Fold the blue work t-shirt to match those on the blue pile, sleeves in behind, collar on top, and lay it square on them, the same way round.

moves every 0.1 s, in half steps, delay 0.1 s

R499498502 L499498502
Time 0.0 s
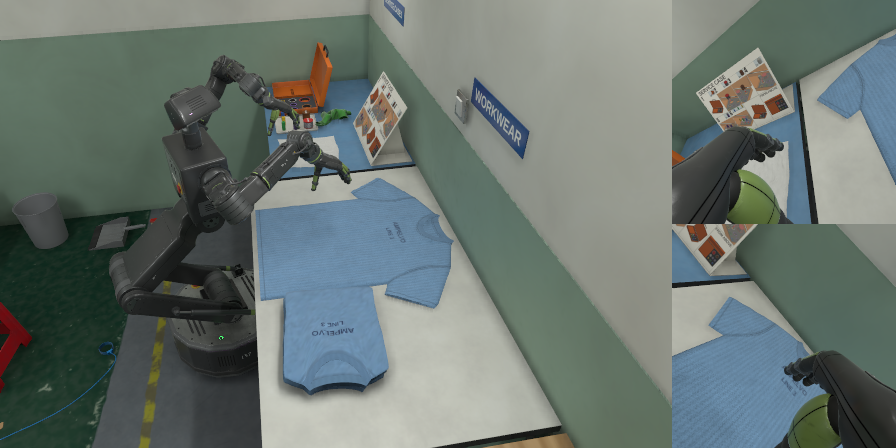C538 R482735612500600500587500549096t515488623i521606624m504606625r487607622l472604602e416707542 L439720685500600500413500451096t515512623i521394624m504394625r487393622l472396602e380682741

R497494492500504500500
R493490477500512500500
R491484464500516500500
R489482459500518500500
R488480452498522499500
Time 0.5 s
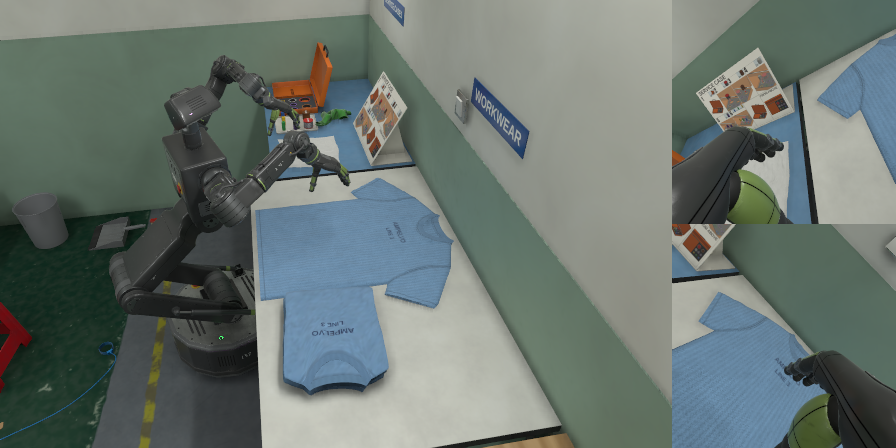C538 R481733605500600501592500539096t515488623i521606624m504606625r487607622l472604602e411708540 L439720685500600500413500451096t515512623i521394624m504394625r487393622l472396602e380682741

R488480447498526499500
R488478443500526500500
R486476438500528500500
R485474435499530502500 L499500502
R484472432497532501500
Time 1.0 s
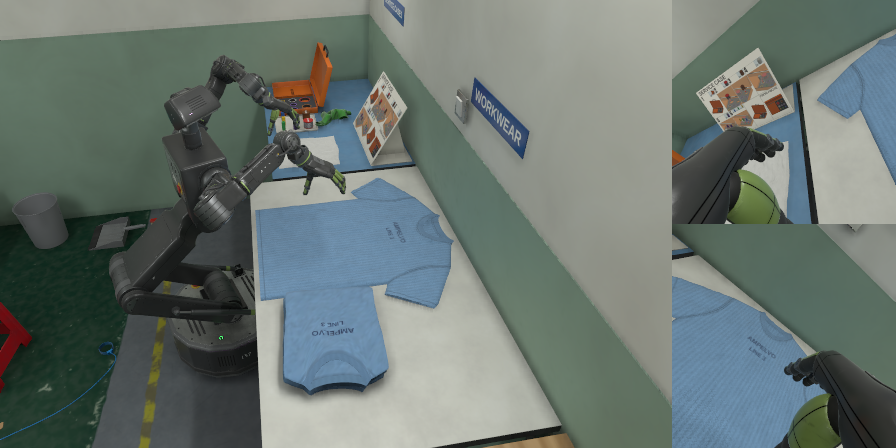C538 R478728590500600501599500517096t515488623i521606624m504606625r487607622l472604602e402708538 L439720685500600500413500451096t515512623i521394624m504394625r487393622l472396602e380682741

R483472430498532499500
R484472428500534500500
R483472425499534502500e456482508
R485470421497536501500
R482470422498536499500
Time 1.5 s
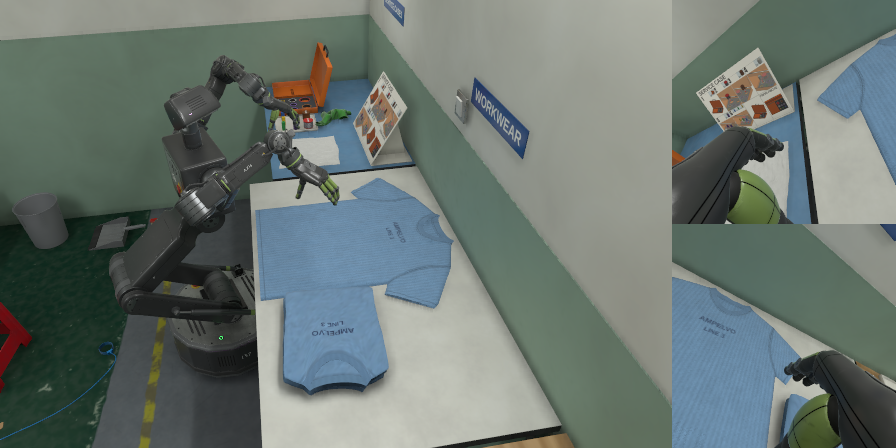C538 R473720569500600501599501485096t515488623i521606624m504606625r487607622l472604602e390704539 L439720685500600500413500451096t515512623i521394624m504394625r487393622l472396602e380682741

R484470423498534499500e482500500
R484470423498534499500e493506497
R484470423499536502500e492496503
R484472428499534502500e487486509
R485472430498532499500
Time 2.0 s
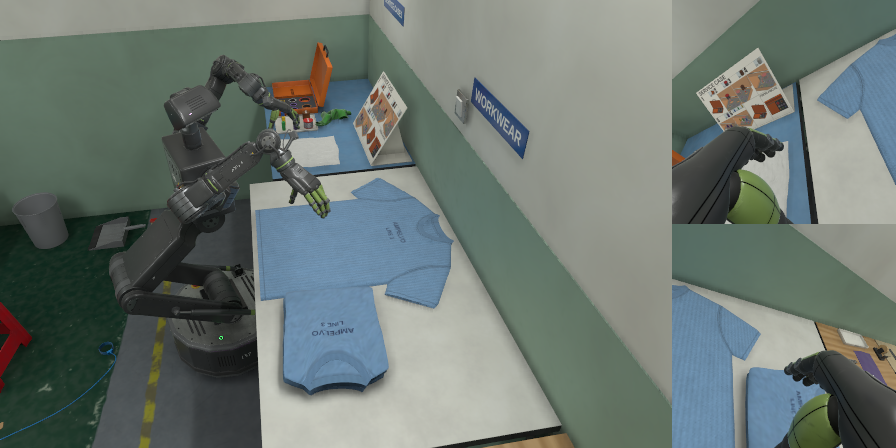C538 R469713547500600501588501453096t515488623i521606624m504606625r487607622l472604602e384703540 L439720685500600500413500451096t515512623i521394624m504394625r487393622l472396602e380682741

R486472433498532499500
R485474435497532501500
R487476440497528501500
R490478444500526500500
R490480448500524500500
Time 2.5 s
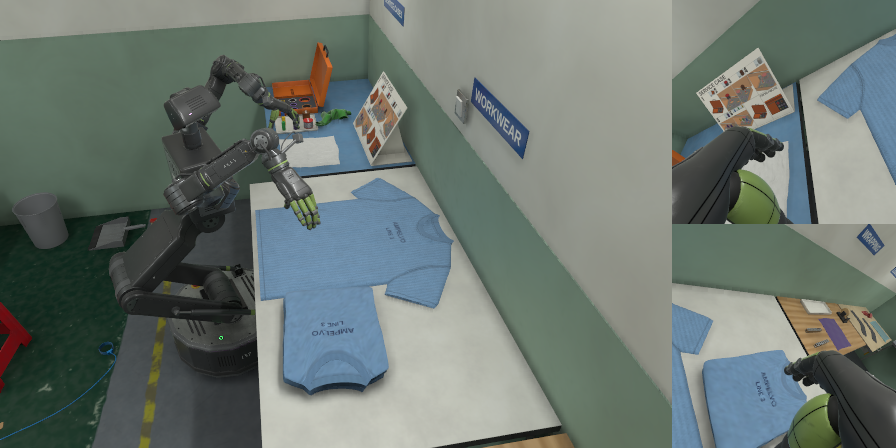C538 R465706529500600500571500430096t515488623i521606624m504606625r487607622l472604602e382698543 L439720685500600500413500451096t515512623i521394624m504394625r487393622l472396602e380682741

R490480453498522499500
R491482458498520499500
R493484463497518501500
R496488476499512502500
hold
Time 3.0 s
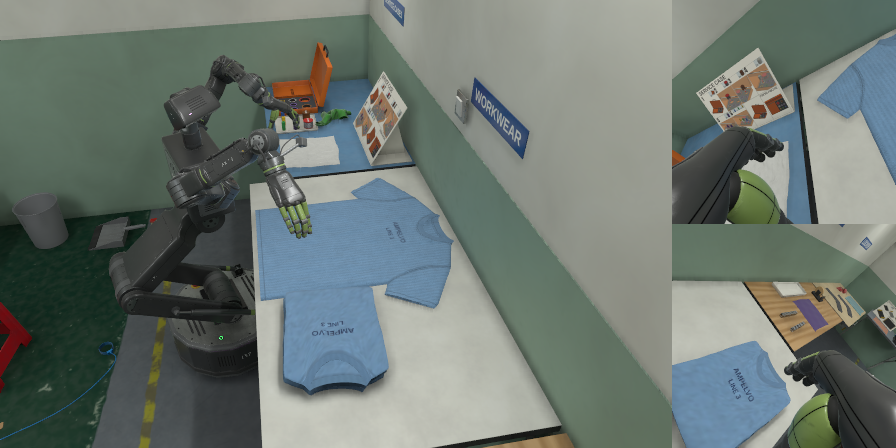C538 R462702516500600500556500417096t515488623i521606624m504606625r487607622l472604602e384694545 L439720685500600500413500451096t515512623i521394624m504394625r487393622l472396602e380682741

hold
R500498504498500499500
hold
B499499501
B496495507
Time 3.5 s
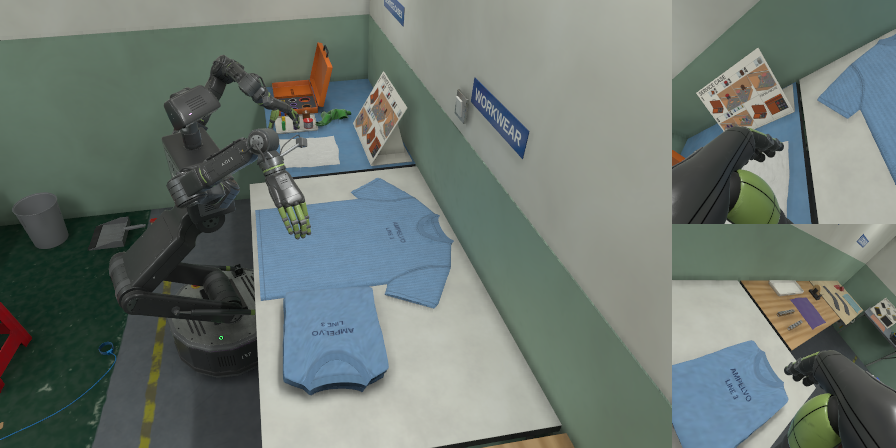C538 R462702516500600500556500417096t515488623i521606624m504606625r487607622l472604602e384694545 L438720685500600500413500451096t515512623i521394624m504394625r487393622l472396602e380682741

B491488517
B484480529
B478471540
B473464550
B469458559
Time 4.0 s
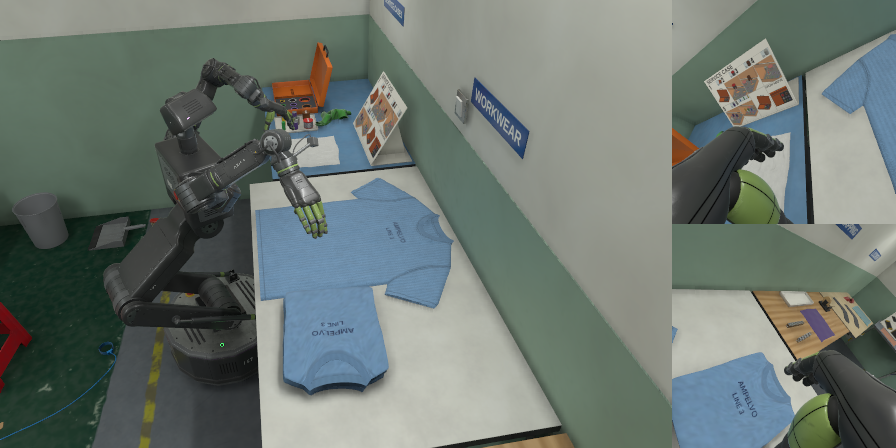C538 R476701514500600500566499425096t515488623i521606624m504606625r487607622l472604602e396694534 L432720680500600500419500441096t515512623i521394624m504394625r487393622l472396602e367682727

B466454565
B464449570
B462446574
B461446576
B461446576
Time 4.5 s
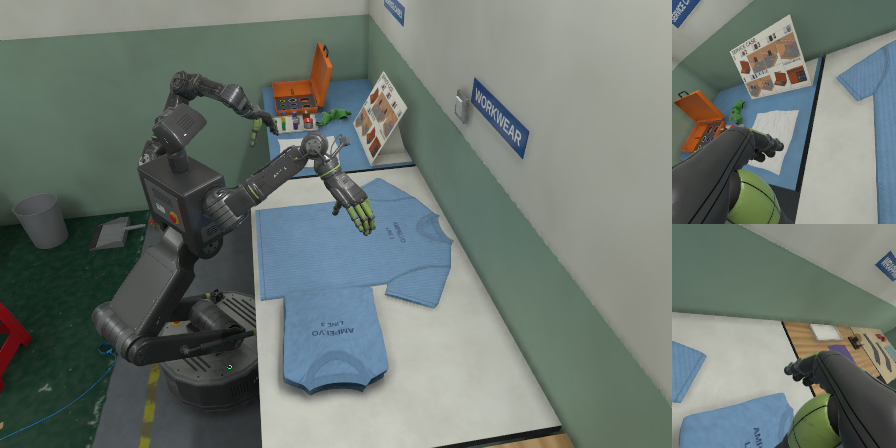C538 R504702516500600500582500442096t515488623i521606624m504606625r487607622l472604602e418694518 L422720666500600500436500423096t515512623i521394624m504394625r487393622l472396602e349682702

B463448572
B465450569
B467455564
B471460556
B475467546
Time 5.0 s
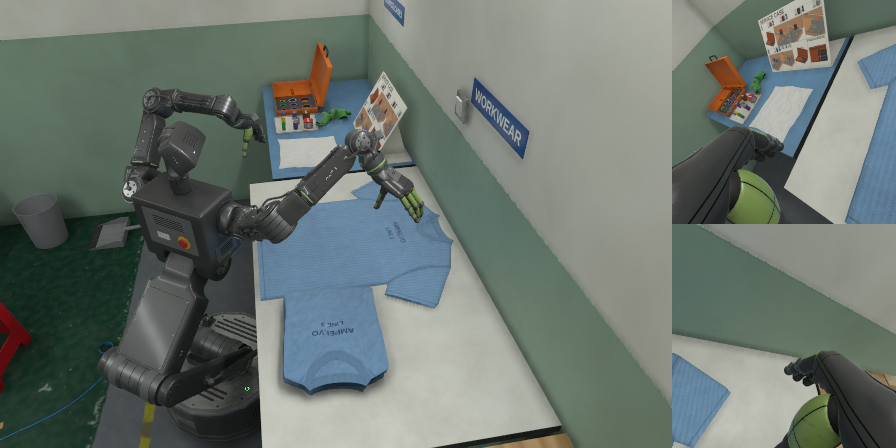C538 R535702528500600500595500468096t515488623i521606624m504606625r487607622l472604602e455694505 L414720648500600500460500408096t515512623i521394624m504394625r487393622l472396602e333682658

B480474536
B486482526
B492490515
hold
hold
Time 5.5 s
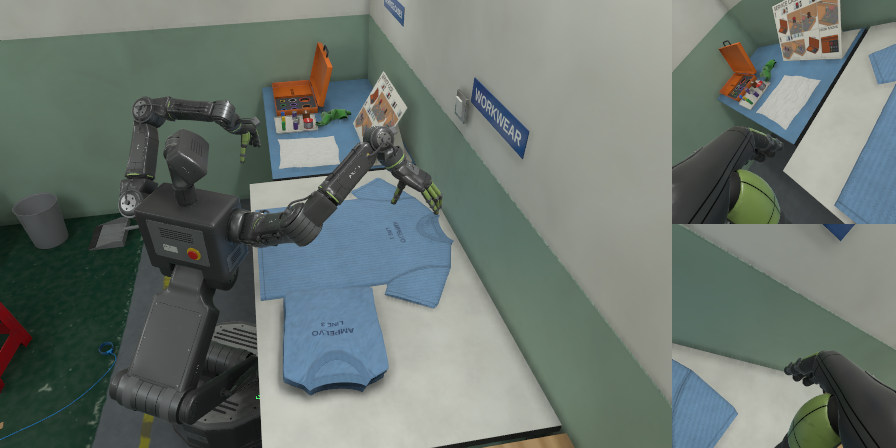C538 R544702533500600500597500476096t515488623i521606624m504606625r487607622l472604602e466694503 L413720643500600500468500405096t515512623i521394624m504394625r487393622l472396602e331682646

hold
hold
hold
hold
hold
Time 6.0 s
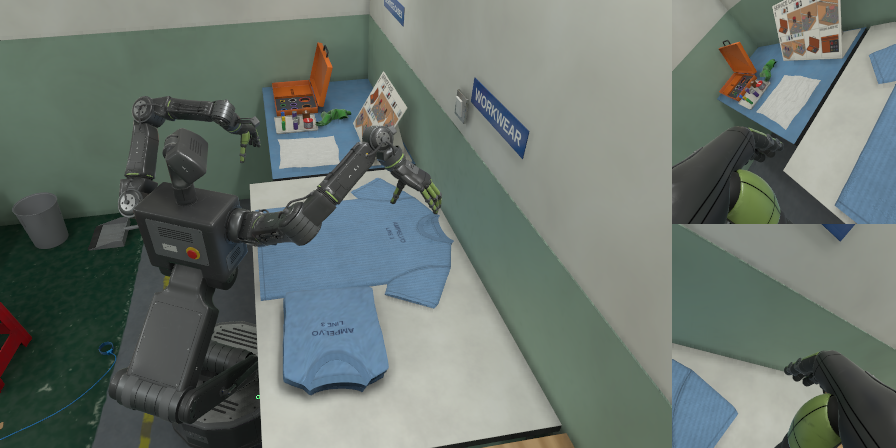C538 R543702533500600500597500476096t515488623i521606624m504606625r487607622l472604602e466694503 L413720643500600500468500405096t515512623i521394624m504394625r487393622l472396602e331682646

hold
R498498504
R500502504
R504514506503498504500
R506532510505496507500
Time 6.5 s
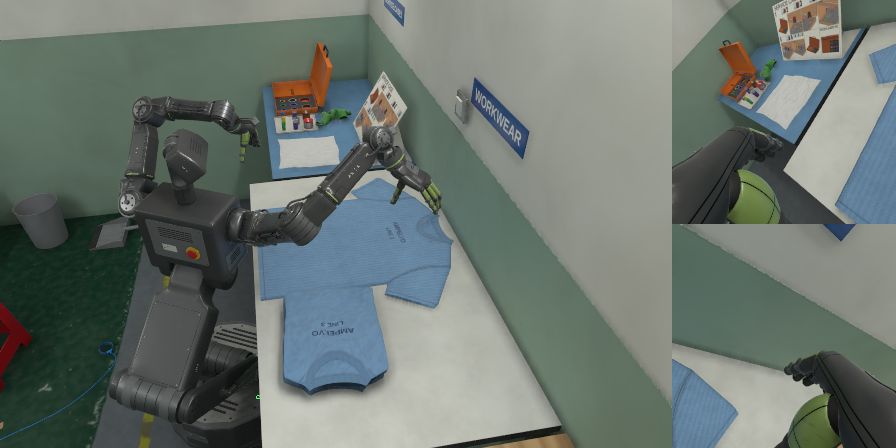C538 R543702533500600500597500476096t515488623i521606624m504606625r487607622l472604602e466694503 L412720643500600500468500405096t515512623i521394624m504394625r487393622l472396602e331682646

R508550515507494508500
R510566525508492511500
R510578538511490514500e537556492
R509590555513486515500e546568496
R504594573513482515500e547572503
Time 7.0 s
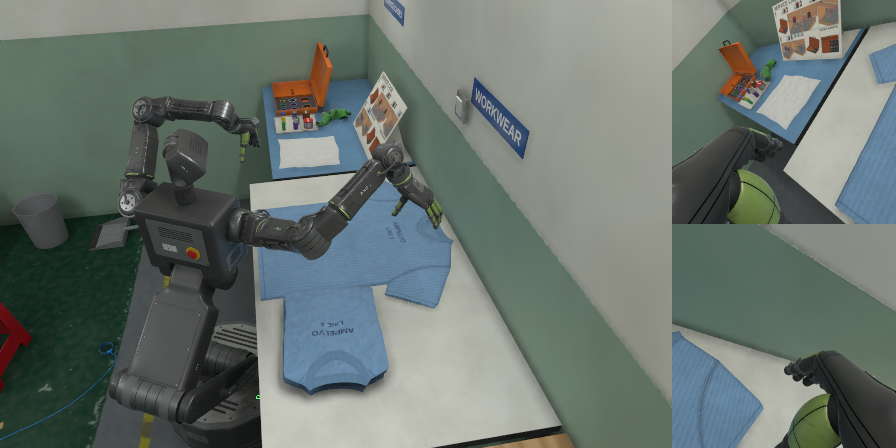C538 R546723542488599510598514486096t515488623i521606624m504606625r487607622l472604602e474708500 L412720643500600500468500405096t515512623i521394624m504394625r487393622l472396602e331682646

R495596593514478518500e552576512
R483590612514472516500e556578523
R472578631515468514500e555578533
R457564648514464511500e555570547
R440546655513462506500e555560560
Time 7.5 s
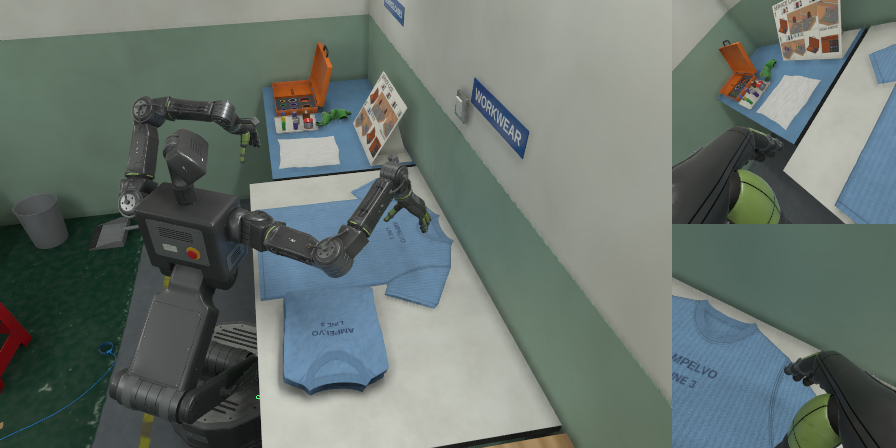C538 R541744569472594517596527511096t515488623i521606624m504606625r487607622l472604602e486725505 L412720643500600500468500405096t515512623i521394624m504394625r487393622l472396602e331682646

R422528660512458503500e555554574
R409510656509456500500e550538580
R394496644507454495500e546520584
R383482630504454491500
R380474611503456486500
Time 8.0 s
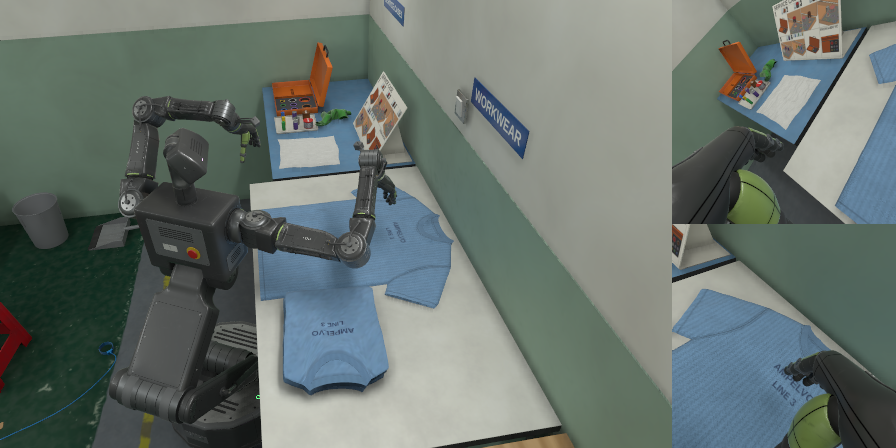C538 R517749610466594511582524551096t515488623i521606624m504606625r487607622l472604602e500737525 L412720643500600500468500405096t515512623i521394624m504394625r487393622l472396602e331682646

R380470591502460483500e519480580 Le504500500
R388468570502462479500e511466570
R387464559502464477500e506458565
R399470542500470478500e502460561
R420474528500476478500e498464550 L498498499
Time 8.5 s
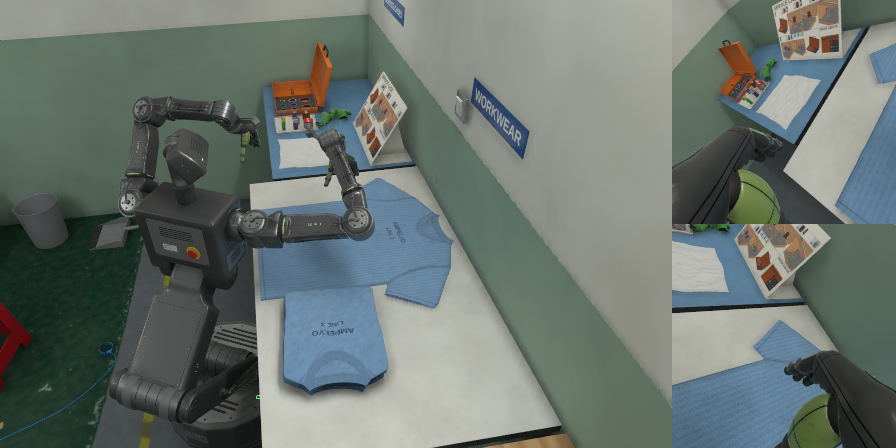C538 R484741632485599501560509579096t515488623i521606624m504606625r487607622l472604602e505728551 L412720643500600500468500405096t515512623i521394624m504394625r487393622l472396602e331682646

R433478519501480480500e496466536
R446484511501484485500e494468526
R460488505500488487500e494474517
R474492503500492491500
R486496502
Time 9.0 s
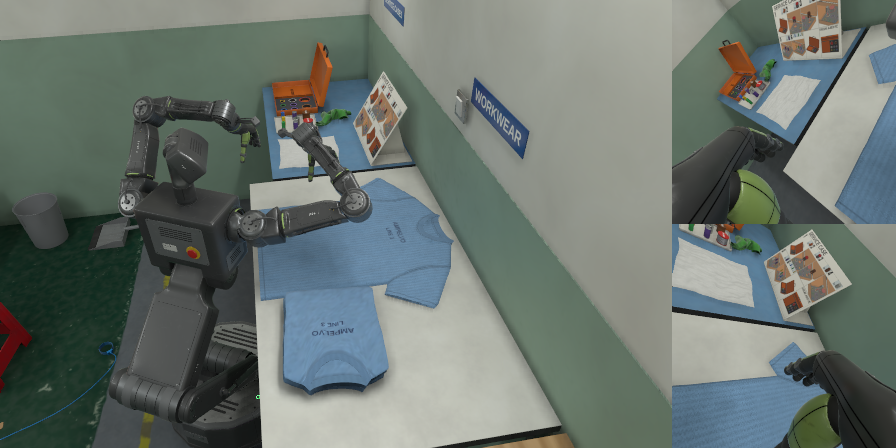C538 R472737635500600500549500587096t515488623i521606624m504606625r487607622l472604602e503720558 L413720643500600500468500405096t515512623i521394624m504394625r487393622l472396602e332682645

hold
R498498499500500500500
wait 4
R496496500
hold
hold
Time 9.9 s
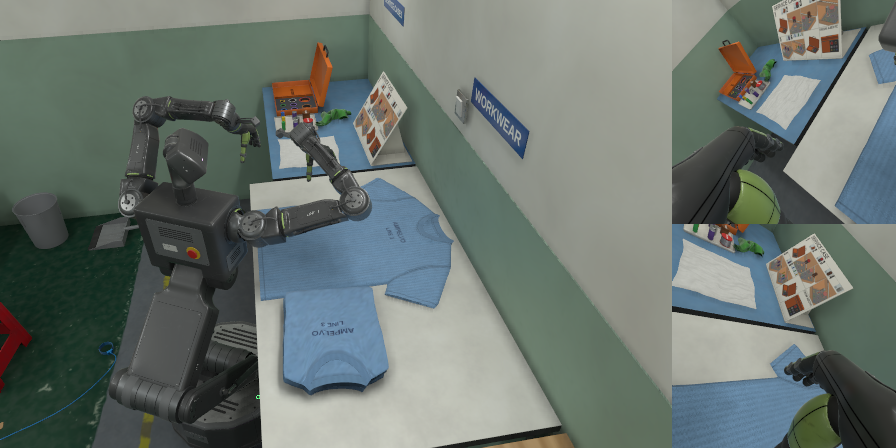C538 R471737635500600500549500587096t515488623i521606624m504606625r487607622l472604602e503720559 L413720643500600500468500405096t515512623i521394624m504394625r487393622l472396602e332682645

hold
B500500499
B500501496
B500502491
B500502485
B500503480
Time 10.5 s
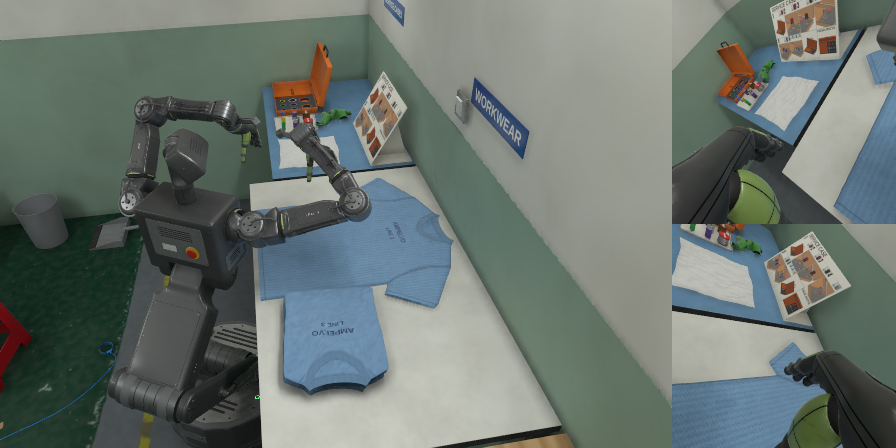C538 R473737633500600500551500586096t515488623i521606624m504606625r487607622l472604602e503720556 L414720643500600500465500406096t515512623i521394624m504394625r487393622l472396602e333682647

B500504475
B501505469
B501506464
B501507459
B500508455
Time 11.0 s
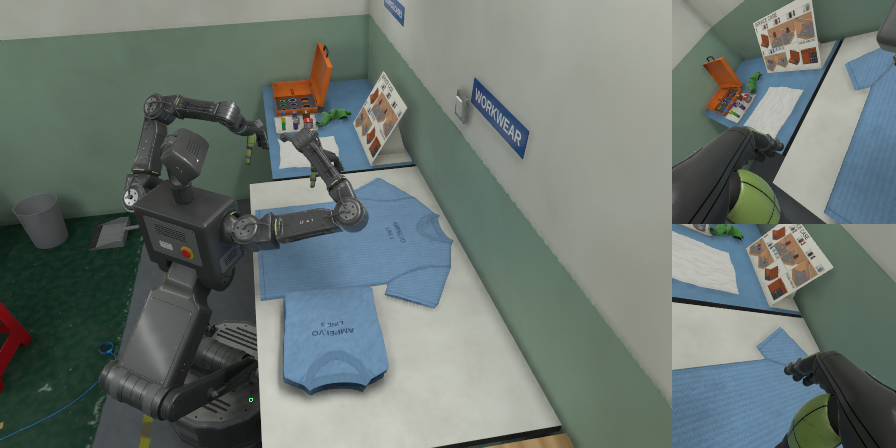C538 R478737621500600500561500579096t515488623i521606624m504606625r487607622l472604602e498720541 L421720638500600500454500411096t515512623i521394624m504394625r487393622l472396602e341682652

B500508451
B501509446
B501509442
B501510437
B501511434
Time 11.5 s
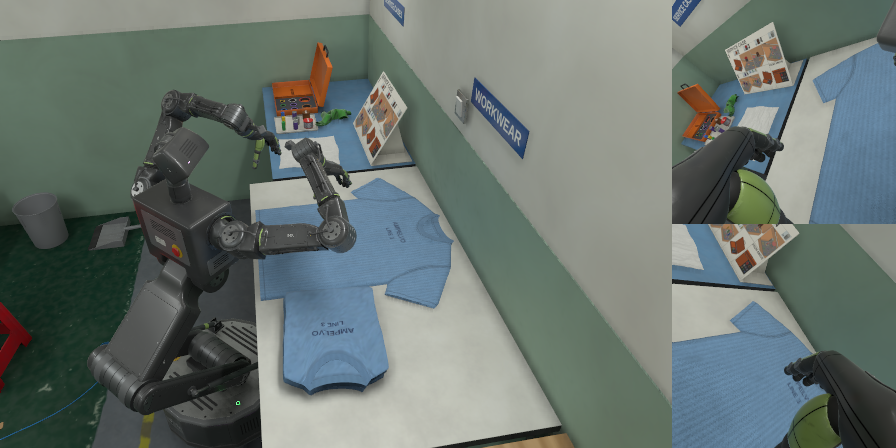C538 R483737599500600500577500564096t515488623i521606624m504606625r487607622l472604602e486720517 L431720628500600500436500423096t515512623i521394624m504394625r487393622l472396602e356682659

B501512432
B501512428
B502512426
B502512423
B502513420
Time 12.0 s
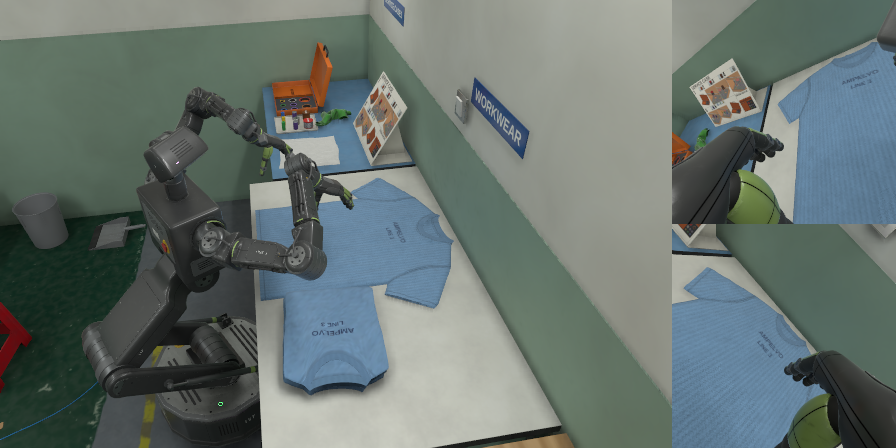C538 R483737574500600500590500543096t515488623i521606624m504606625r487607622l472604602e469720496 L440720614500600500419500441096t515512623i521394624m504394625r487393622l472396602e372682662

B501513419
B501514417
B502514416
B502514415
B502514415
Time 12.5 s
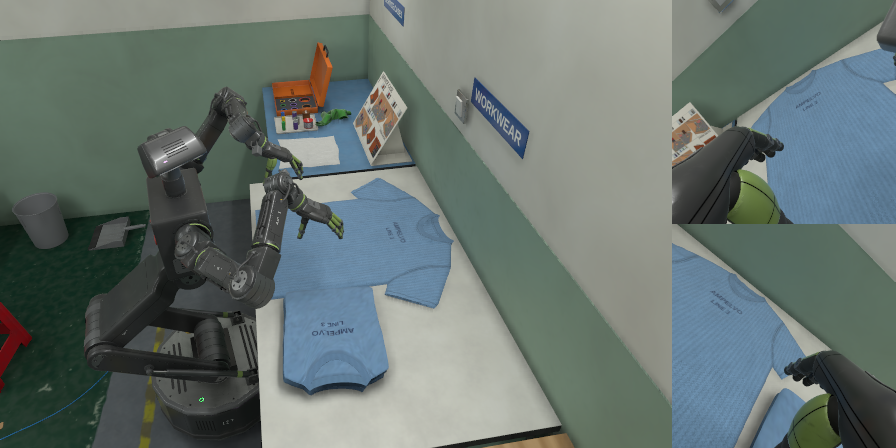C538 R473737539500600500599500510096t515488623i521606624m504606625r487607622l472604602e429720470 L446720592500600500404500472096t515512623i521394624m504394625r487393622l472396602e401682660

B502514414
B502514416
B501514415
B501514417
B502514417
